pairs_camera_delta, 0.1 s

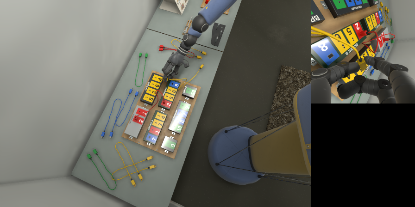R 62 -157 1137, -48 75 46, -64 6 -76, 0, tips 0 -18 165, 15 11 175, -15 -26 118. Base. Camera 2005, -5 -32 -95

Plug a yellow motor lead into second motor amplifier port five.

position x=-1 y=-11 z=+5 rotation rx=+8.0 ry=-9.1 rz=-7.5 thumb thumb_x=+0 thumb_y=+4 thumb_z=-1 index index_x=+0 index_y=-8 index_z=-4 middle middle_x=+0 middle_y=+1 middle_z=+0 | base forward=+0 left=+0 turn_left=+0.0
